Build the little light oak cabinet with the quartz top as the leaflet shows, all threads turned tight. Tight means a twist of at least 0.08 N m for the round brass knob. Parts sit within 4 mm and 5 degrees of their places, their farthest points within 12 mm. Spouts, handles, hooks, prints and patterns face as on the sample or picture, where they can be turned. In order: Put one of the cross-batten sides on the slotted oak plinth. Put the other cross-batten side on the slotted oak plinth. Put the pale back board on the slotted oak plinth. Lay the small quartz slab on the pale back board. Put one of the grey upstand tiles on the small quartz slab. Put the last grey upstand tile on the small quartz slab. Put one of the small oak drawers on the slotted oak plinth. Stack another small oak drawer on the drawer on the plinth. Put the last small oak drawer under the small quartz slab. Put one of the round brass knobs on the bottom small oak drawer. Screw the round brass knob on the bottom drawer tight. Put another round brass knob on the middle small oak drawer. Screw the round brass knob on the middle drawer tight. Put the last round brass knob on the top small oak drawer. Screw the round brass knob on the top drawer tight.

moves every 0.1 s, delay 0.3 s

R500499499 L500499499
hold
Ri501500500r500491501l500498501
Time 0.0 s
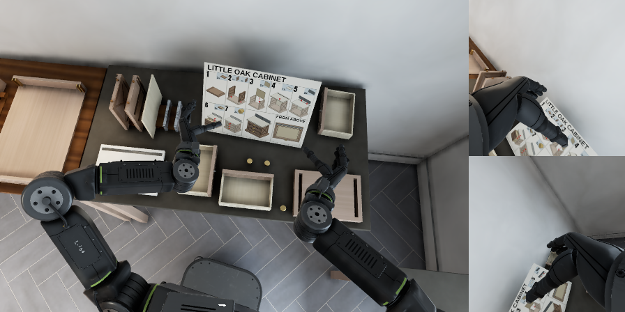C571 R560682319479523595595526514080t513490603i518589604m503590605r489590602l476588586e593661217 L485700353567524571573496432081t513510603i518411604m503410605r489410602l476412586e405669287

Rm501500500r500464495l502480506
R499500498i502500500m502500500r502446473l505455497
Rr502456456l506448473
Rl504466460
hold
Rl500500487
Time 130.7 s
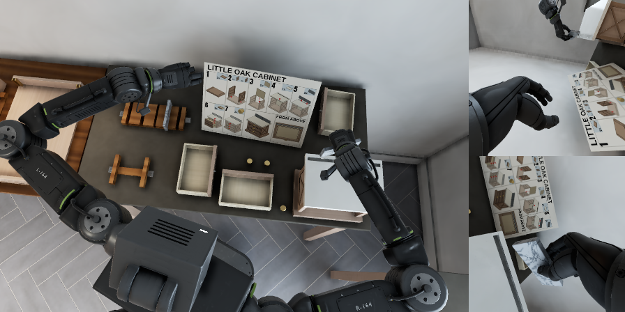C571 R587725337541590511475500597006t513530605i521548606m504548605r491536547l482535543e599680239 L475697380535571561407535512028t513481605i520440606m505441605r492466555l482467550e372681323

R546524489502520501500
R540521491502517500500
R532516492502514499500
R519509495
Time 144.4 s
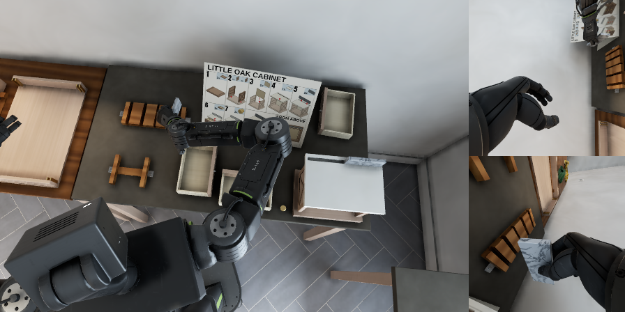C571 R450759382520571567404500529005t511530605i521547607m505549606r492535547l482535543e533701333 L354697341481571568427535442028t513481605i520440606m505441605r492466555l482467550e323680228

B484509441
B482510433
B481511426
B479511421
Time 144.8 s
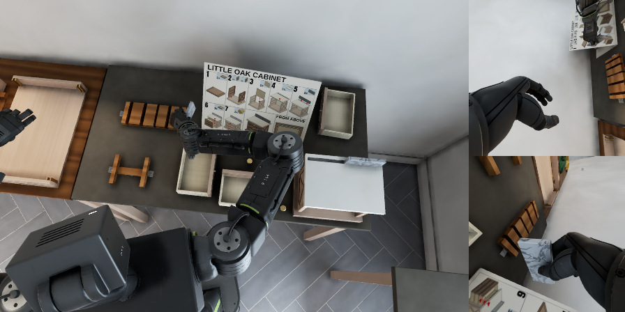C571 R465759377527571565408500539005t511530605i521547607m505549606r492535547l482535543e542701320 L364697347488571569421535450028t513481605i520440606m505441605r492466555l482467550e322680237

B479512418
B478512417
B478513417
B479512419
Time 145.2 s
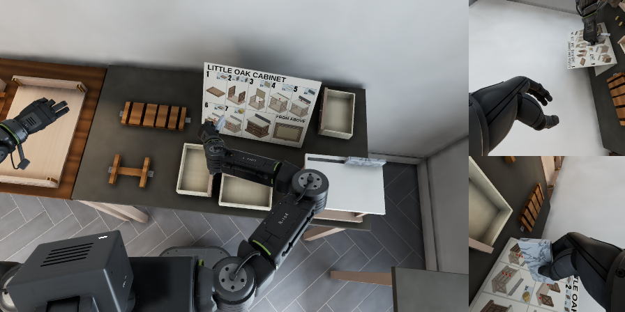C571 R491759364540571558418500557005t511530605i521547607m505549606r492535547l482535543e555701292 L387697354502571570412535467028t513481605i520440606m505441605r492466555l482467550e323680255

Rt505521492m500490495r500501499 B480512423
B481510429
B483509437
B486508445
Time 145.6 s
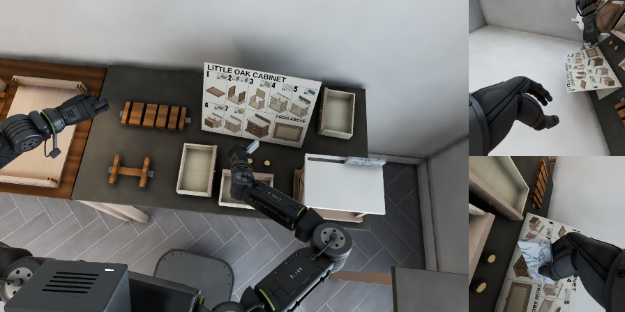C571 R518759342552571547434499575005t511530605i521547607m505549606r492535547l482535543e563701256 L414697357519571568407535489028t513481605i520440606m505441605r492466555l482467550e329680276

B488507455
B491505465
B494503477
B497501489
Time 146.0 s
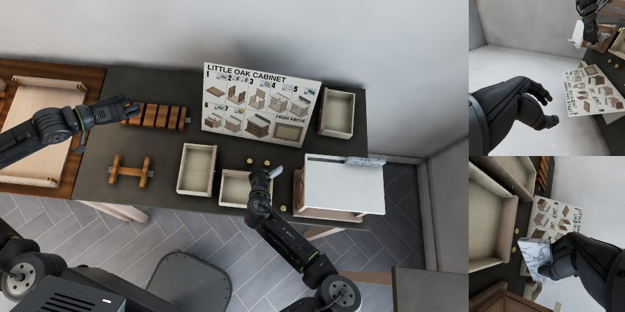C571 R533759322559571538447499585006t512530605i521547607m506549605r492536547l482535543e563701228 L433697355530571564407535504028t513481605i520440606m505441605r492466555l482467550e337680291

hold
hold
hold
hold
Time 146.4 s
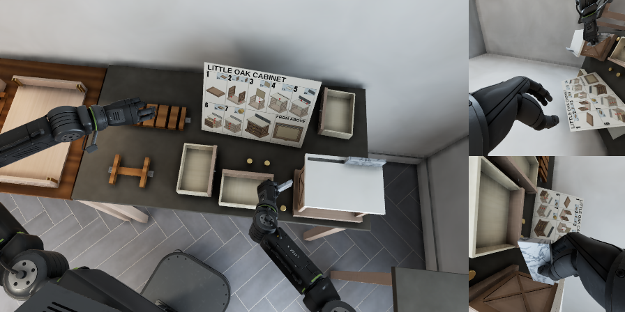C571 R540759311563571532455500589006t512530605i521547607m506549605r492536547l482535543e562701217 L444697353536571561407535513028t513481605i520440606m505441605r492466555l482467550e341680297

hold
R500486503500501500500
R501472508500503500500
R504455516501506500500
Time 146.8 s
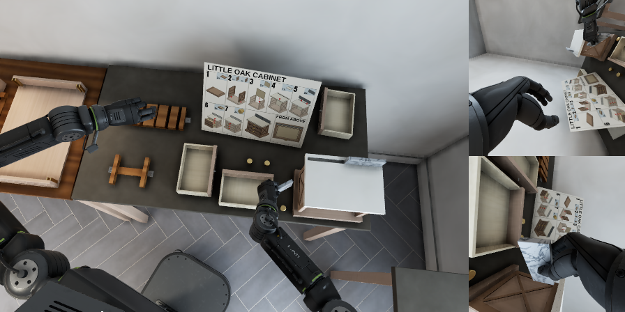C571 R540759311563571532455500589006t512530605i521547607m506549605r492536547l482535543e562701217 L444697353535571561407535513028t513481605i520440606m505441605r492466555l482467550e341680296

R509446522502509500500
R521447527502513501500e497476521
R534455530503518501500e494479524
R548472531503521501500
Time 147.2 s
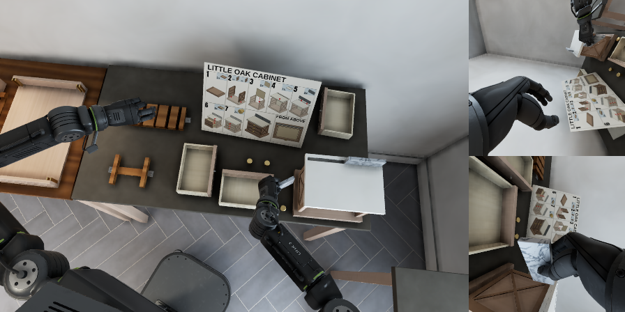C571 R541752314564571530458499591006t512530605i521547607m506549605r492536547l482535543e562698219 L444697352535571561407535513028t513481605i520440606m505441605r492466555l482467550e341680296

R557486531503523501500
R562498529503523501500
R562504526503523500500
R554507520503520500500
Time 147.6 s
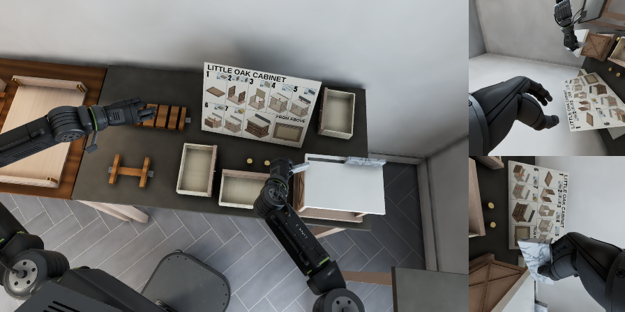C571 R549737322567571521472497596006t512530605i521547607m506549605r492536547l482535543e561691227 L444697353535571561407535513028t513481605i520440606m505441605r492466555l482467550e341680296

R543508514503516500500
R526506507
R512503501502505499500
R503501498501501499500
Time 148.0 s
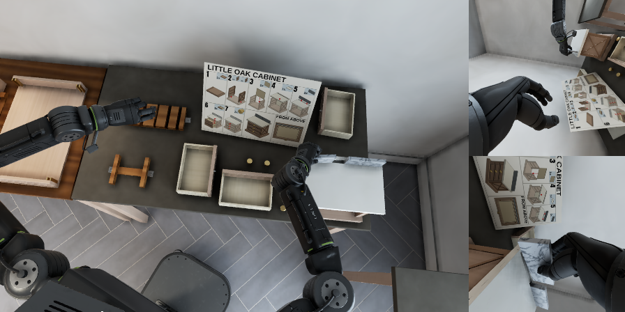C571 R572737333569572503502494600006t513530605i521547607m506549605r492536547l482535543e556693236 L444697353535571561407535513028t513481605i520440606m505441605r492466555l482467550e341680296

hold
hold
R500499499
hold
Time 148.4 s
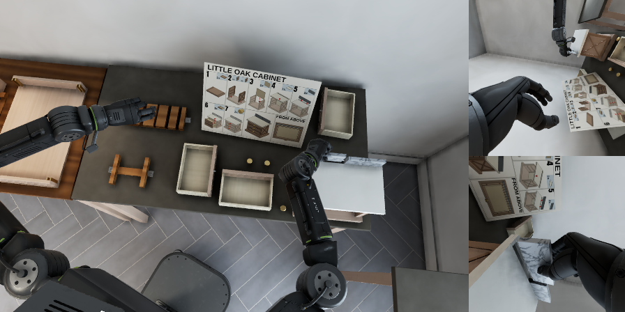C571 R578738335569572498511492599006t513530605i521547607m506549605r492536547l482535543e553694239 L444697353535571561407535513028t513481605i520440606m505441605r492466555l482467550e341680296

R500499499
R502502498
R504505498499500500500
R507505498
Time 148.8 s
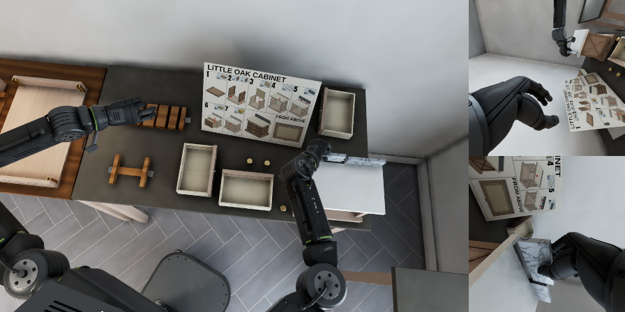C571 R578738335570572498511492599006t513530605i521547607m506549605r492536547l482535543e553694239 L444697353535571561407535513028t513481605i520440606m505441605r492466555l482467550e341680296

R509503498e498499504
Re499497502
R504499498
hold
